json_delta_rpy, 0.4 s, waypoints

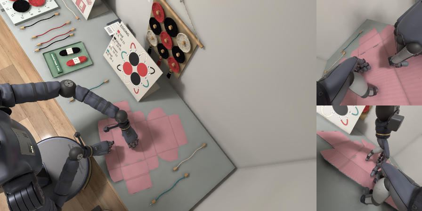R 415 -122 817, 25 -4 -97, 95 -16 25, 24, tips 20 20 105, 16 74 108, 6 43 74, -10 40 66, -21 39 59. L 545 -149 817, 3 0 -100, -4 100 0, 58, tips 16 -11 124, 21 -83 125, 5 -84 125, -12 -85 122, -27 -87 110. Camera 382 -348 2169, 31 21 -93, 85 -49 17

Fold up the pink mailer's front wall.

{"right": {"position": {"x": 15.7, "y": -3.5, "z": 8.0}, "rotation": {"roll": -0.3, "pitch": -0.9, "yaw": -0.5}, "grip": 0.09, "thumb": {"thumb_x": -0.6, "thumb_y": 4.5, "thumb_z": -3.3}, "index": {"index_x": -0.2, "index_y": 0.0, "index_z": 0.0}, "middle": {"middle_x": 0.0, "middle_y": 0.2, "middle_z": 0.3}, "ring": {"ring_x": -0.3, "ring_y": 0.3, "ring_z": 0.6}, "little": {"little_x": 0.5, "little_y": 0.0, "little_z": 0.6}}, "left": {"position": {"x": -5.8, "y": 5.0, "z": -27.7}, "rotation": {"roll": 1.9, "pitch": 1.6, "yaw": -0.3}, "grip": 0.62, "thumb": {"thumb_x": 9.9, "thumb_y": 1.4, "thumb_z": 0.5}, "index": {"index_x": 1.1, "index_y": -6.0, "index_z": 1.0}, "middle": {"middle_x": 0.1, "middle_y": 4.9, "middle_z": 1.0}, "little": {"little_x": -0.3, "little_y": -0.6, "little_z": -0.1}}}
